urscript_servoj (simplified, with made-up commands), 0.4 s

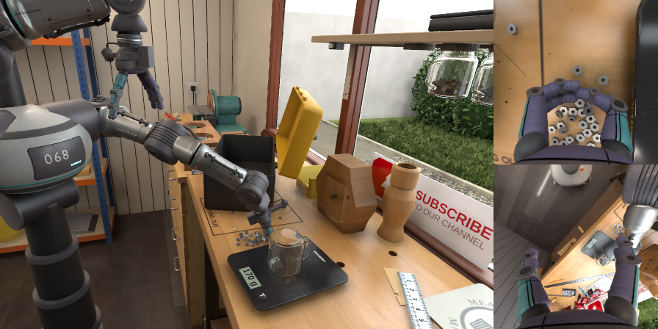R joints 143 -11 56 41 155 106 135, 325 23 357, 0 0 -100, 0 100 0, 83, tips 0 -50 96, 8 49 97, -8 49 97. L joints 89 -9 -42 38 25 -49 125, 482 279 2, 15 38 -91, 67 -72 -19, 0, tips 0 4 83, 8 -1 84, -8 -2 84. Torso joints 390. Camera 722 -346 462, -42 83 -37, 89 46 3
right: servoj([2.4909, -0.1994, 0.9694, 0.7215, 2.7018, 1.8476, 2.3583])
right: rq_move(0)
right: set_thumb([0.000, -0.050, 0.096])
right: set_index([0.008, 0.049, 0.097])
right: set_middle([-0.008, 0.049, 0.097])
left: servoj([1.5538, -0.1504, -0.7391, 0.6645, 0.4418, -0.8481, 2.1880])
left: rq_move(255)
left: set_thumb([0.000, 0.004, 0.083])
left: set_index([0.008, -0.001, 0.084])
left: set_middle([-0.008, -0.002, 0.084])
set_torso([0.390])

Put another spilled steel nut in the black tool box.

left: servoj([1.6245, -0.2310, -0.7038, 0.8823, 0.4635, -0.7350, 2.1496])
left: set_thumb([0.000, 0.002, 0.082])
left: set_index([0.008, 0.000, 0.083])
left: set_middle([-0.008, 0.000, 0.084])
